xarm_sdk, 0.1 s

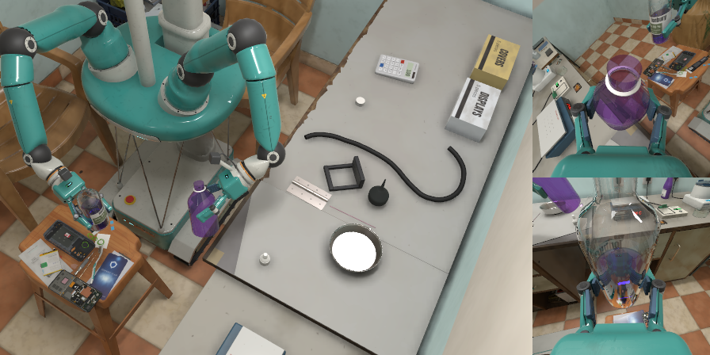R 552 200 108, 16 93 -34, 98 -17 0, 58. L 430 448 192, 76 -45 -46, -64 -65 -42, 69. Camera 995 888 1403, -51 -23 -83, -49 87 5
right.set_servo_cartesian([552.5, 199.8, 108.3, 179.5, -70.1, 80.6])
right.set_gripper_position(510)
left.set_servo_cartesian([430.3, 448.5, 192.4, -137.9, -51.6, -79.9])
left.set_gripper_position(608)

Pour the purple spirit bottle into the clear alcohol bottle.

right.set_servo_cartesian([552.5, 199.6, 108.7, 179.4, -70.1, 80.6])
right.set_gripper_position(423)
left.set_servo_cartesian([380.4, 456.7, 181.2, -155.5, -57.3, -65.0])
left.set_gripper_position(513)
